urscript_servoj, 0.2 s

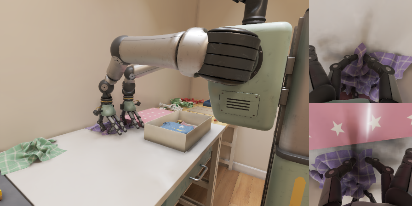R joints 100 6 -127 61 -63 25 -29, 654 -103 18, 1 -1 -100, -100 6 -1, 20, tips 0 -20 145, 23 102 130, 0 18 146, -23 103 129. L joints 97 -4 -129 47 -63 32 -25, 667 48 18, 0 0 -100, 99 14 0, 12, tips 0 16 144, 23 -103 129, 0 -13 146, -23 -103 129. Torso joints 649. Base. Camera -10 644 352, 53 -82 -19, -83 -55 5
servoj([1.7466, 0.1065, -2.2113, 1.0621, -1.0943, 0.4297, -0.5034]) # right
rq_move(215) # right
set_thumb([0.000, -0.020, 0.145]) # right
set_index([0.023, 0.102, 0.130]) # right
set_middle([0.000, 0.018, 0.146]) # right
set_ring([-0.023, 0.103, 0.129]) # right
servoj([1.7010, -0.0764, -2.2572, 0.8241, -1.1069, 0.5563, -0.4370]) # left
rq_move(231) # left
set_thumb([0.000, 0.016, 0.144]) # left
set_index([0.023, -0.103, 0.129]) # left
set_middle([0.000, -0.013, 0.146]) # left
set_ring([-0.023, -0.103, 0.129]) # left
set_torso([0.649])
set_base([0.000, 0.000, 0.0000])

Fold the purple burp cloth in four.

servoj([1.7412, 0.1037, -2.2143, 1.0555, -1.0934, 0.4335, -0.5059]) # right
rq_move(230) # right
set_thumb([0.000, -0.016, 0.145]) # right
set_index([0.023, 0.102, 0.129]) # right
set_middle([0.000, 0.015, 0.147]) # right
servoj([1.6912, -0.0864, -2.2691, 0.8008, -1.1055, 0.5708, -0.4457]) # left
rq_move(246) # left
set_thumb([0.000, 0.013, 0.144]) # left
set_middle([0.000, -0.009, 0.146]) # left
set_base([0.000, 0.000, -0.0002])
